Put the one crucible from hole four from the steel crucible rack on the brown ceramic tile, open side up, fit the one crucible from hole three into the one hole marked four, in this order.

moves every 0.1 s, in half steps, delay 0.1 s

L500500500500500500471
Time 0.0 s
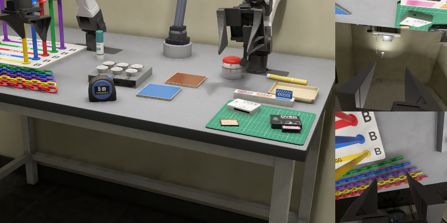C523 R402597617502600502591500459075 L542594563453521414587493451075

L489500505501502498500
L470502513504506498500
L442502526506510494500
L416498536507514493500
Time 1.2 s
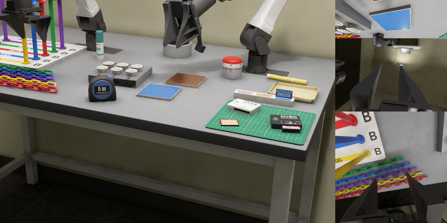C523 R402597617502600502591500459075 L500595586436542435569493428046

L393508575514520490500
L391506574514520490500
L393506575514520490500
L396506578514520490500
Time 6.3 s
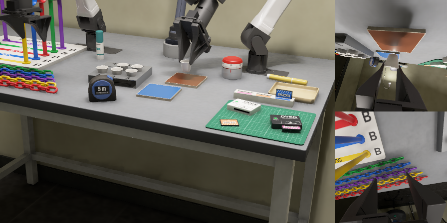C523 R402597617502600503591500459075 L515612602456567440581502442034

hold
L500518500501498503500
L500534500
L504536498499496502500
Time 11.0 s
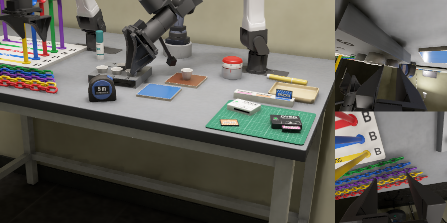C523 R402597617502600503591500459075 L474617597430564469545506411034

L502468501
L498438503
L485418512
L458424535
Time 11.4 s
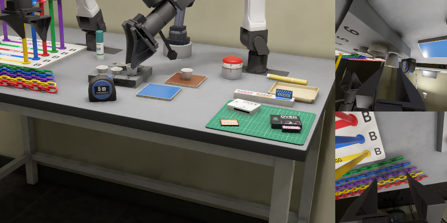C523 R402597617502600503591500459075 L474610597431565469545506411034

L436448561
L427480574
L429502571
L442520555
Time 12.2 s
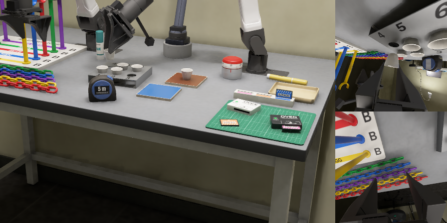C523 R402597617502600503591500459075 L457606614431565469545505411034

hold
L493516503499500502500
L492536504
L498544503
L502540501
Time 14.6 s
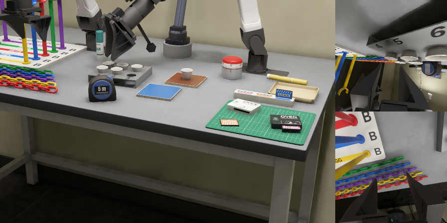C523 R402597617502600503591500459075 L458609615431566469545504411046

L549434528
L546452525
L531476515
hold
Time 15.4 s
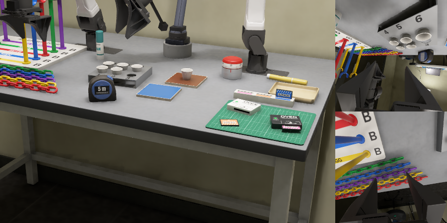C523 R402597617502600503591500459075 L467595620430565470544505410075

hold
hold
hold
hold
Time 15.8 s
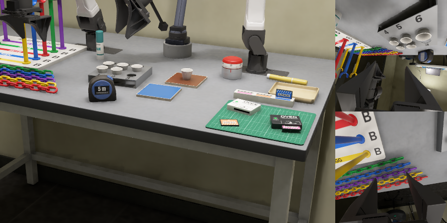C523 R402597617502600503591500459075 L467595620430565470544505410075

hold
hold
hold
hold
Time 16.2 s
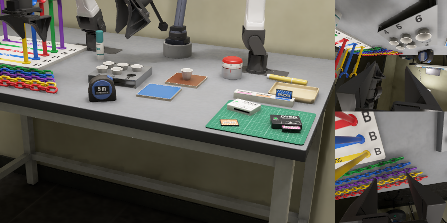C523 R402597617502600503591500459075 L467595620430565470544505410075

done
